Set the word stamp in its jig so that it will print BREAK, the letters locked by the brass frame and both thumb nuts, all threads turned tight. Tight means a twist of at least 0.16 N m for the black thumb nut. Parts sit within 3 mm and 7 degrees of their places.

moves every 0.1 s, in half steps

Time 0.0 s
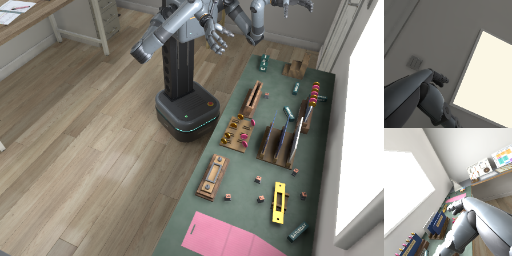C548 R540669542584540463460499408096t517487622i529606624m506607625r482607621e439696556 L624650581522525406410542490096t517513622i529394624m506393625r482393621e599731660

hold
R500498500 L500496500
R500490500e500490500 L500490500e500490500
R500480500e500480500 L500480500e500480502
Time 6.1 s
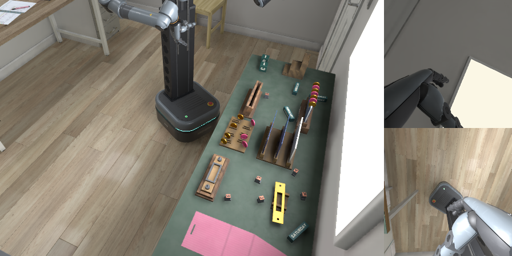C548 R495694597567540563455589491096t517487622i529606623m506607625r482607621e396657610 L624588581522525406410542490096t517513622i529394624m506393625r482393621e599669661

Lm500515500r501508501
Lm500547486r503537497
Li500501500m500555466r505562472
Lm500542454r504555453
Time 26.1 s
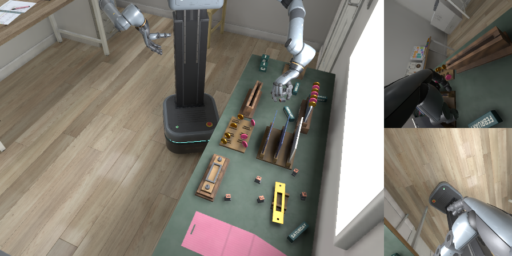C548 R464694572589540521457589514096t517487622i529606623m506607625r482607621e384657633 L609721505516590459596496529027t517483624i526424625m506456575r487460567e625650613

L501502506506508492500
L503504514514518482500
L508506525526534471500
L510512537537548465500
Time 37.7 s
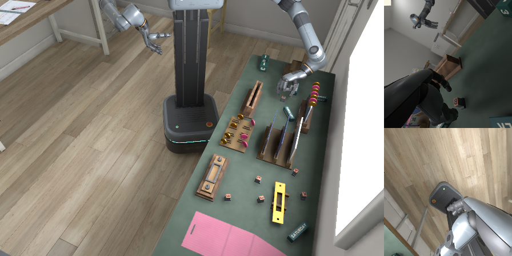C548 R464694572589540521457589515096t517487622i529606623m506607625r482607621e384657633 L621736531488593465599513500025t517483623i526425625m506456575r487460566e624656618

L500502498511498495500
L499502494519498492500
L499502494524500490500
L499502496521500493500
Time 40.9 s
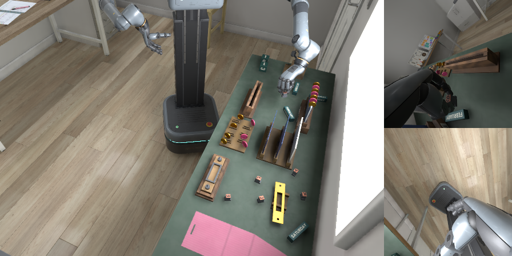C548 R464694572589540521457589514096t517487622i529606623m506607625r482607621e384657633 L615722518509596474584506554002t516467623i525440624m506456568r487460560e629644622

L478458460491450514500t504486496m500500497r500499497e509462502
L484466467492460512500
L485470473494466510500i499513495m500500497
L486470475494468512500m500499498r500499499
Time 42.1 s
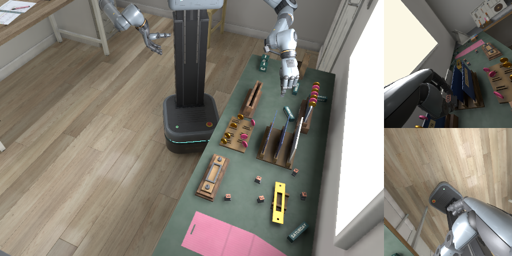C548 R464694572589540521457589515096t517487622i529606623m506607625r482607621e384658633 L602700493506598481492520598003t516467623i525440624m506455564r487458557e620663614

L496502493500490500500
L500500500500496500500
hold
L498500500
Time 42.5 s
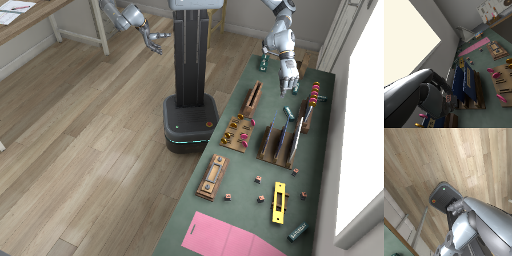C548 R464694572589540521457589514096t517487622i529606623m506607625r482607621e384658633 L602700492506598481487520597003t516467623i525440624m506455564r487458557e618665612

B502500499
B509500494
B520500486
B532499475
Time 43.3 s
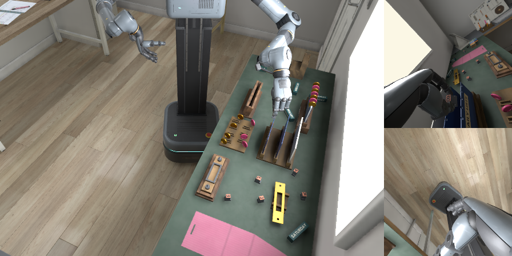C548 R458694551591540510459589520096t517487622i529606623m506607625r482607621e386658621 L584700455504598480499520598003t516467623i525440624m506455564r487458557e616665572

R498500500 B563497454
Lt505486495r500499500 B563497456
R498500500 B560497459
B554497462
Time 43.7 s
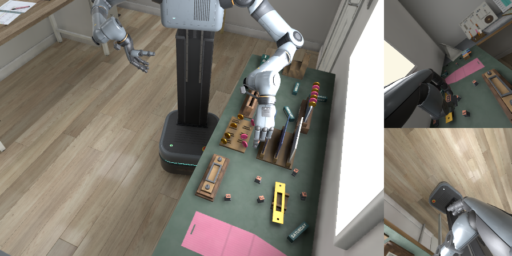C548 R448694530592540498462589525096t517487622i529606623m506607625r482607621e387657610 L559700417501598480513520597003t517467623i525439624m506455564r486457557e607665529

B547498469
B538498477
L504496507 B528499483
R503498503 L506496507 B516499491
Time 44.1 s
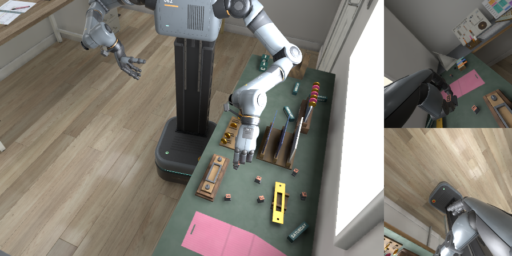C548 R440694518591540490465589529096t517487622i529606623m506607625r482607621e386657603 L542700395500598480521520596003t518467623i525439624m506455564r486457557e599665503

hold
hold
hold
hold
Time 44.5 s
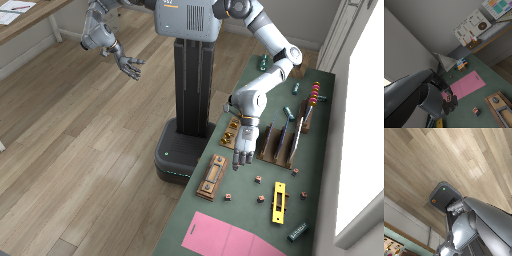C548 R440694517591540490464589528096t517487622i529606623m506607625r482607621e386658601 L542700395499598479521520596003t518467623i525439624m506455564r486457557e599665502

hold
L494508499502486502500 B500500500
L487512507503468505500
L477520516499444513500
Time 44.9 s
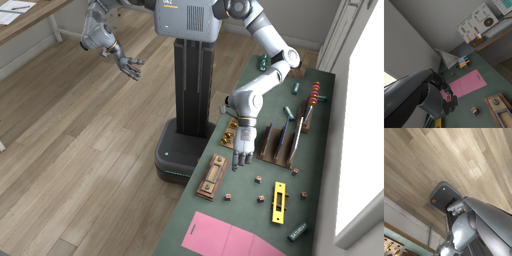C548 R440694517591540490464589528096t517487622i529606623m506607625r482607621e386658601 L541701395500598481509519598003t518467623i525439624m506455564r486457557e596668502

L470530519495424515500t503486496
L463536519500416516500
L461536517508412517500e396546475
L461538517513412513500
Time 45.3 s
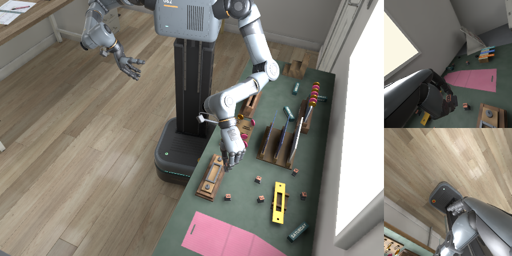C548 R440694517591540490464589528096t517487622i529606623m506607625r482607621e386657601 L534708399499598480449517584003t517467623i525439624m506455564r486457557e577682500

L463540517515412511500
L463542517522414505500
L463540517531418499500
L466540512536428494500
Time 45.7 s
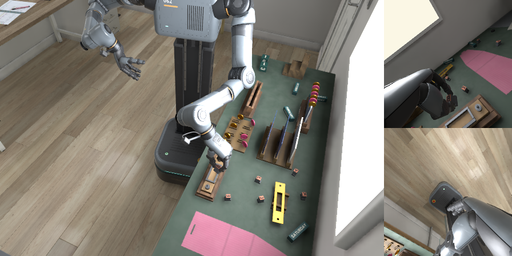C548 R440694517591540490464589528096t517487622i529606623m506607625r482607621e386657601 L526717403502600495407504536003t517467623i525439624m506455564r486457557e549682490

L470540511535442490500e397432437
L478544509524460490500e430438453
L491546506511474493500
L499540504503486497500
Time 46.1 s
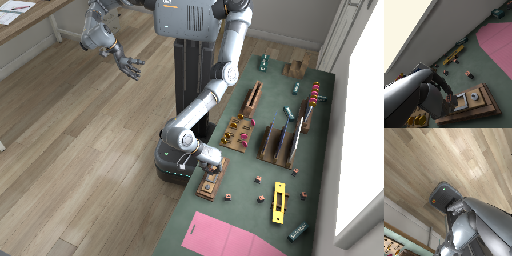C548 R440694517591540490464589528096t517487622i529606623m506607625r482607621e386658601 L522726405507599514400506504003t517467623i525439624m506455564r486457557e531669480

L501528504
L500516502
hold
hold
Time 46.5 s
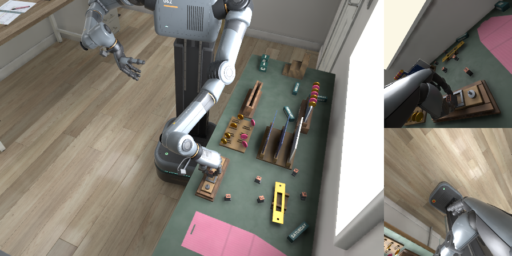C548 R440694517591540490464589528096t517487622i529606623m506607625r482607621e386658601 L522730405507599514400506502003t517467623i525439624m506455564r486457557e529668480

hold
L502500498498502500500
L503502497496502501500
hold
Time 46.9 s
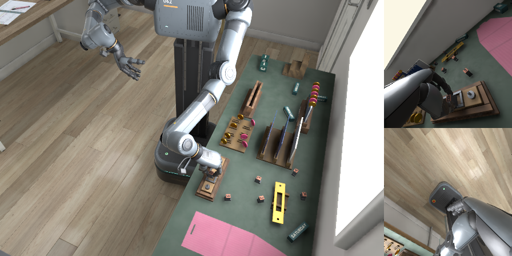C548 R440694517591540490464589528096t517487622i529606623m506607625r482607621e386658601 L522731405506599513400506503003t517467623i525439624m506455564r486457557e530669481

L502504500498500500500
L500508500
L500510500
L498510500t502486496
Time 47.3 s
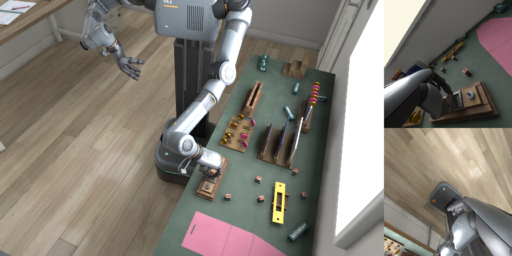C548 R440694517591540490464589528096t517487622i529606623m506607625r482607621e386658601 L523732404506599512400506503003t517466623i525439624m506455564r486457557e530669481

L498512500
L498514500
L498514500
L498512500t504489497
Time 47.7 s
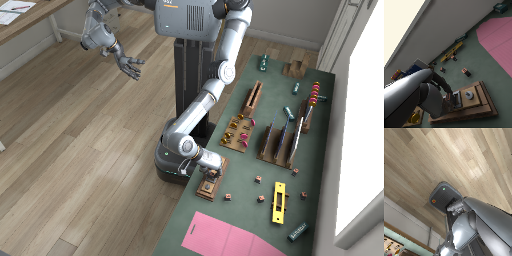C548 R440694517591540490464589528096t517487622i529606623m506607625r482607621e386658601 L523732404507599512400506502001t516464622i525437624m506455564r486457557e529668480

hold
hold
L498504500
L498498500
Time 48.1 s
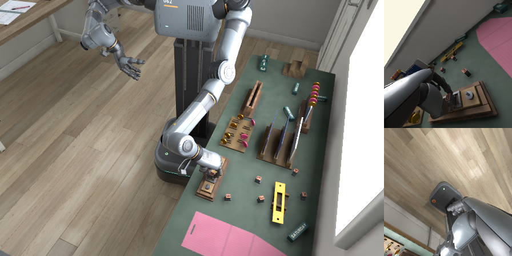C548 R440694517591540490464589528096t517487622i529606623m506607625r482607621e386658601 L522732404506599512400506503002t516465623i525438624m506455564r486457557e529668480

L498494500
L500490500i499516494
L500490500
L500496502
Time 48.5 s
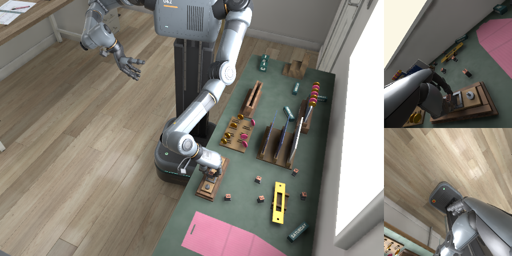C548 R440694517591540490464589528096t517487622i529606623m506607625r482607621e386658601 L522730404506599512400506503003t517466623i525439624m506455564r486457557e530669480

hold
hold
L500504502502500498500
L503506503505500495500
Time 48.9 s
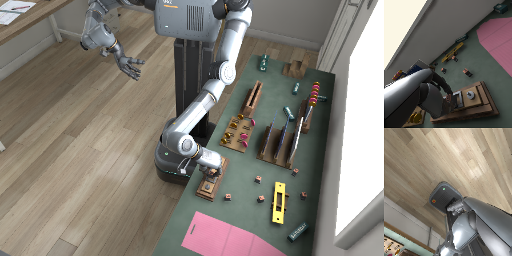C548 R440694517591540490464589528096t517487622i529606623m506607625r482607621e386658601 L522731405508599513400507503003t517467623i525439624m506455564r486457557e529669480

L501506504
L500506502
L500508502
L500510500
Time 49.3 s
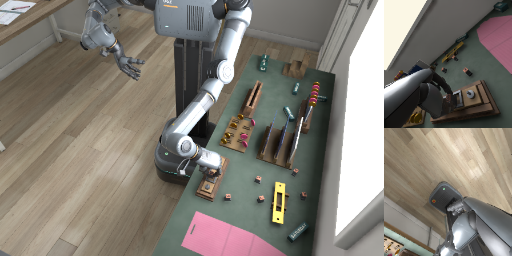C548 R440694517591540490464589528096t517487622i529606623m506607625r482607621e386658601 L522732405509599514400508503003t517466623i525439624m506455564r486457557e528668480

L500514500
L500516500
L500516500
L498516500
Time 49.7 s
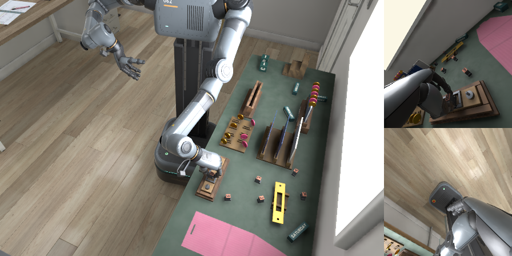C548 R440694517591540490464589528096t517487622i529606623m506607625r482607621e386658601 L523732404509599514400508503002t516465623i525438624m506455564r486457557e526666480

hold
hold
L498508502
L498502502
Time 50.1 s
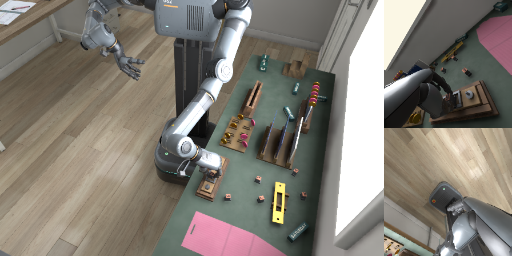C548 R440694517591540490464589528096t517487622i529606623m506607625r482607621e386658601 L523732404509599514400508503002t516465623i525438624m506455564r486457557e526666480

L500496502
L500492500
L500494500
hold
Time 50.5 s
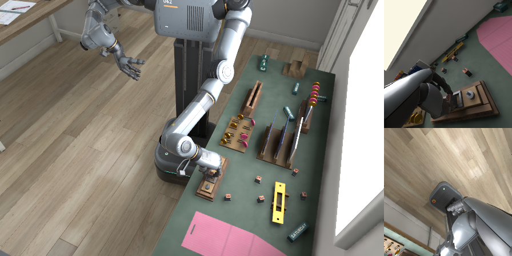C548 R440694517591540490464589528096t517487622i529606623m506607625r482607621e386658601 L522731404509599514400508503003t517467623i525439624m506455564r486457557e527667480

hold
hold
L502500502502498500500t504486495i499514495
L503500503504496499500
L500502502
